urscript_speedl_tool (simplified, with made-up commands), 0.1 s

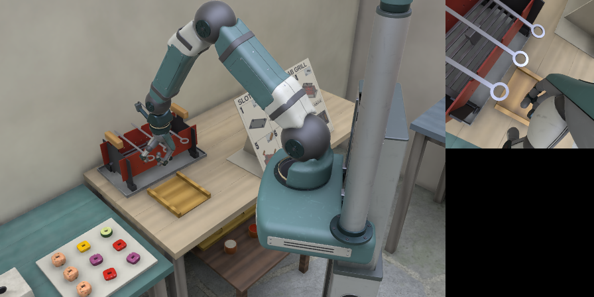R -251 907 1173, -55 79 -29, 65 62 44, 24, tips 16 21 109, 16 75 111, 6 43 74. Base. Camera 1042, -1 59 81, 100 2 0

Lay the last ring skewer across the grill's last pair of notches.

speedl(in_tool([-0.099, -0.087, -0.145, 0.00, 0.00, 0.00]), a=5)
rq_move(155)
set_thumb([0.000, 0.000, 0.000])
set_index([0.000, 0.000, 0.000])
set_middle([0.000, 0.000, 0.000])
set_base([0.000, 0.000, 0.00])
